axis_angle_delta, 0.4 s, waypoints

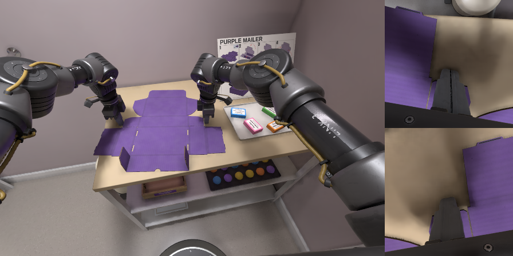R 659 -107 852, 0 -1 -100, -100 5 0, 0. L 675 295 852, 0 0 -100, 100 -4 0, 0. Base. Head -4 49. Camera 126 -5 1410, 66 -4 -75, -7 -100 0

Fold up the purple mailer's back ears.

right position: 0.1 1.0 -0.4; rotation: 0.57 0.62 0.55 0.4
left position: 0.1 -0.9 -0.5; rotation: -0.65 0.67 -0.36 0.5; gripper: 0.5
base: 0.0 0.0 0.0
